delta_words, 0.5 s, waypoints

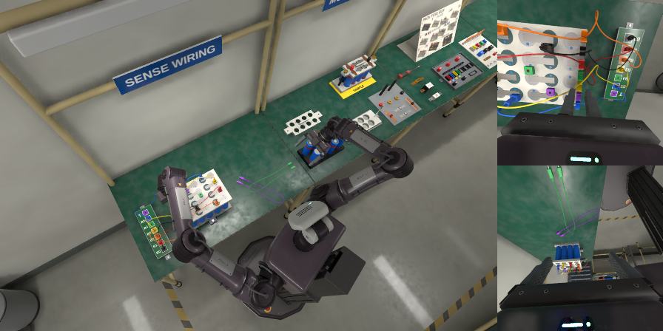R 357 1275 662, -57 74 -35, 53 0 -85, 110. L -258 1346 441, 0 100 0, -84 0 -54, 19. Base. Camera 1560, 6 91 42, 100 -7 0

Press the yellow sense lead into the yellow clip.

R right 0 L left 47 up 41 near 24 tipaway 10 cw 14 tipleft 1 B500500500
